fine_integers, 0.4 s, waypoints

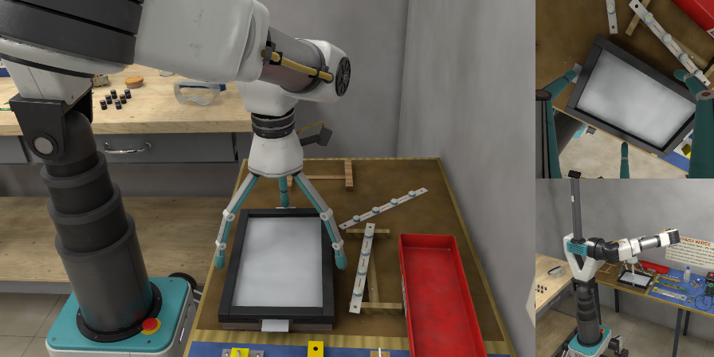R 414 -168 737, 0 1 -100, 1 -100 -1, 175, tips 0 -105 195, 91 53 194, -91 52 194. Camera 483 -774 1234, -12 84 -52, 99 9 -7
41432,-16763,73737,-31295,-159,19,17490,0,-10478,19454,9150,5272,19415,-9125,5239,19444

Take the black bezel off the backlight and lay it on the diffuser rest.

41413,-16773,73802,-31289,1,21,16492,0,-7888,20298,6036,3472,20483,-5951,3443,20491
